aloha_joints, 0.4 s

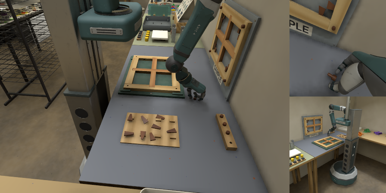R joints 0 77 124 -60 25, 435 29 815, 8 25 -96, 94 -33 -1, 14, tips 15 26 124, 15 67 125, 6 43 74. Torso joints 836. Base. Camera 249 -693 1366, -8 78 -62, 99 11 1
[-0.004, 1.352, 2.158, -1.053, 0.429, 0.15, 0.015, 0.026, 0.124, 0.015, 0.067, 0.125, 0.006, 0.043, 0.074, 0.836, 0.000, 0.000, 0.000]

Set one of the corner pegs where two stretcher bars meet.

[-0.004, 1.355, 2.154, -1.053, 0.427, 0.08, 0.015, 0.032, 0.124, 0.015, 0.063, 0.125, 0.006, 0.043, 0.074, 0.836, 0.000, 0.000, 0.000]
